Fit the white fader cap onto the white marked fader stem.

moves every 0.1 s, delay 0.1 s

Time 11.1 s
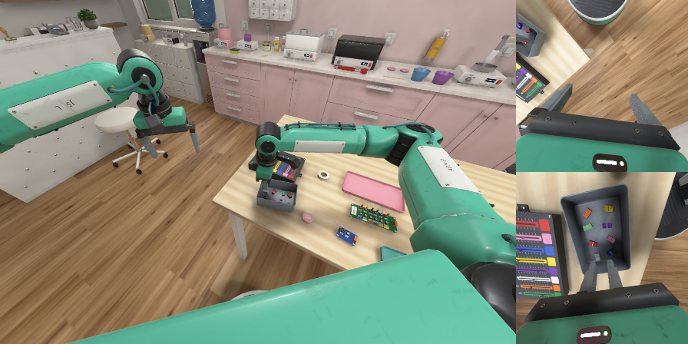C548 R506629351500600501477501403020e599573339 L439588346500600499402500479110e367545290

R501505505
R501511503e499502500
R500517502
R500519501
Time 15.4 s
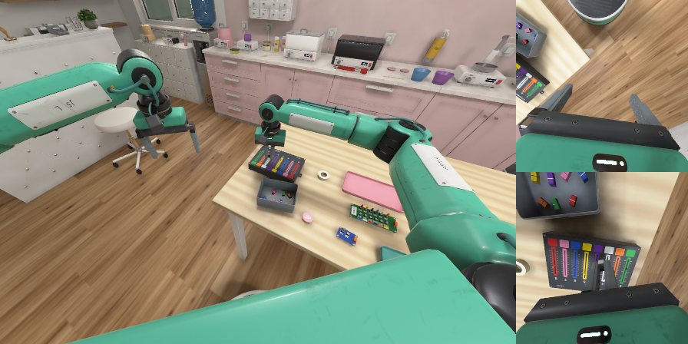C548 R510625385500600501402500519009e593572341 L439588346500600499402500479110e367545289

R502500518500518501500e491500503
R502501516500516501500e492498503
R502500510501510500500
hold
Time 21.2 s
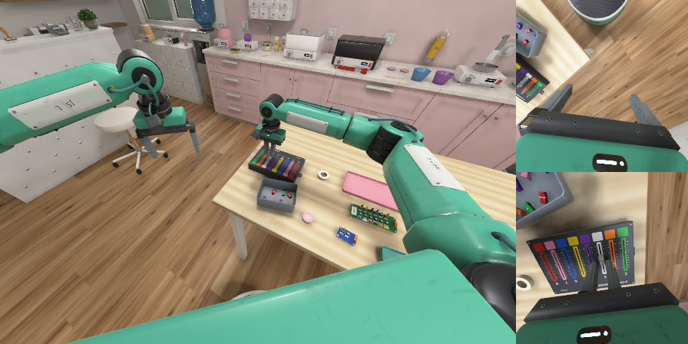C548 R510626393500600501411500546016e590574342 L439588346500600499402500479110e367545289

R500462499
R501463499e499481502
R501470499
R500482499
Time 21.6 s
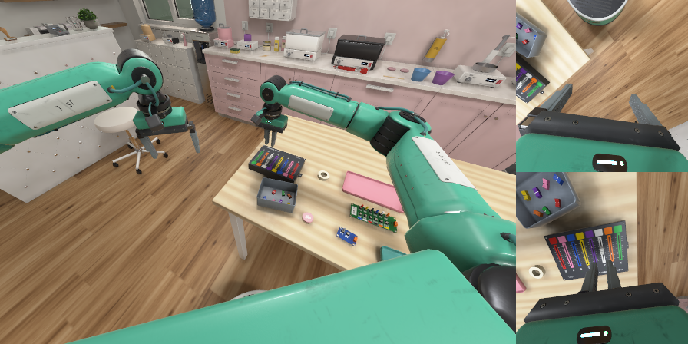C548 R511613393500600501411500546016e590567343 L439588346500600499402500479110e367545289

hold
hold
hold
hold
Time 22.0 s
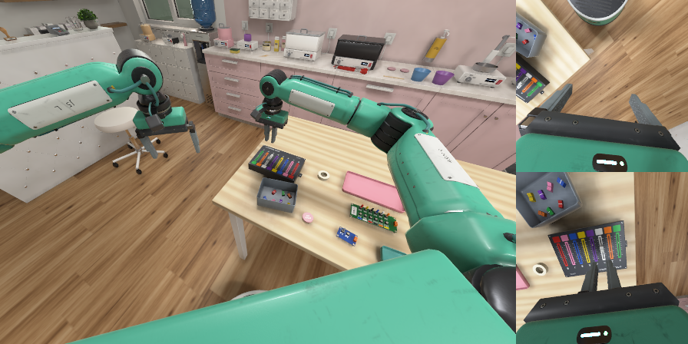C548 R511609393500600500411500546016e590565343 L439588346500600499402500479110e367545289

hold
hold
hold
hold
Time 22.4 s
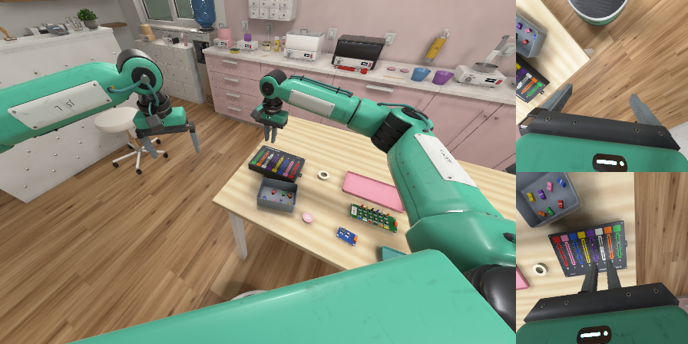C548 R511609393500600500411500546016e590565343 L439588346500600499402500479110e367545289

hold
hold
hold
hold
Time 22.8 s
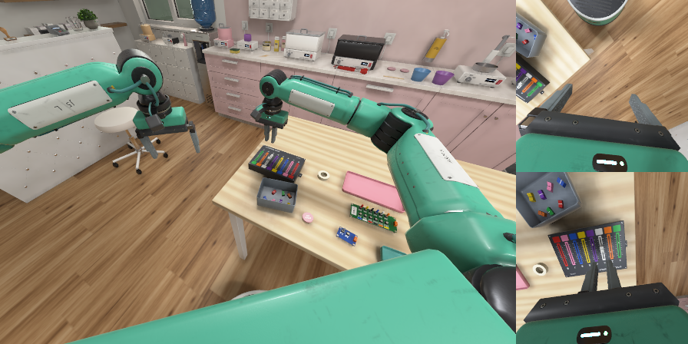C548 R511609393500600500411500546016e590565343 L439588346500600499402500479110e367545289

done
